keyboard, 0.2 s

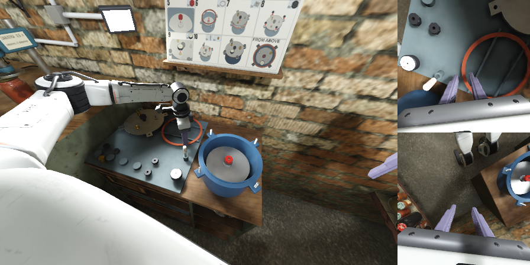R 413 273 115, 0 100 0, -57 0 82, 50. L -69 502 431, 0 100 0, -24 0 97, 34. Base. Head 25 46. Camera 560, 0 72 69, 100 0 0

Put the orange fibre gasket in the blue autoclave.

L> f8
